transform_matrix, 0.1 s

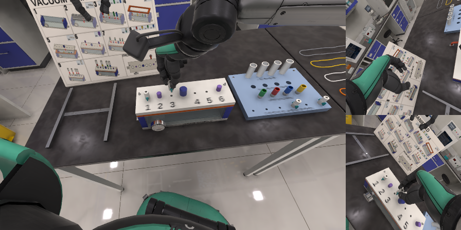R 419 126 968, 0 1 -100, 68 73 1, 5, tips 15 37 124, 24 57 126, 6 56 125, -10 43 56, -22 42 51. L 507 352 1086, 0 0 -100, -94 34 0, 36, tips 15 -21 124, 24 -72 125, 7 -73 125, -10 -40 66, -22 -39 59. Base. Head 17 46. Camera 153 25 1231, 52 21 -83, 29 -96 -5
right matrix: -0.730 0.684 0.004 0.419 0.684 0.730 0.011 0.126 0.005 0.011 -1.000 0.968; gripper: 0.005; thumb: 0.015 0.037 0.124; index: 0.024 0.057 0.126; middle: 0.006 0.056 0.125; ring: -0.010 0.043 0.056; little: -0.022 0.042 0.051
left matrix: -0.343 -0.939 0.004 0.507 -0.939 0.343 -0.002 0.352 0.000 -0.004 -1.000 1.086; gripper: 0.036; thumb: 0.015 -0.021 0.124; index: 0.024 -0.072 0.125; middle: 0.007 -0.073 0.125; ring: -0.010 -0.040 0.066; little: -0.022 -0.039 0.059
base: 0.000 0.000 0.000
head: 0.300 0.800

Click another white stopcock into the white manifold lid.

right matrix: -0.730 0.683 0.007 0.419 0.683 0.730 0.015 0.126 0.006 0.016 -1.000 0.966; gripper: 0.000; thumb: 0.017 0.051 0.119; index: 0.022 0.049 0.123; middle: 0.006 0.050 0.122; little: -0.021 0.041 0.051
left matrix: -0.343 -0.939 0.004 0.507 -0.939 0.343 -0.002 0.351 0.000 -0.004 -1.000 1.087; little: -0.021 -0.040 0.059
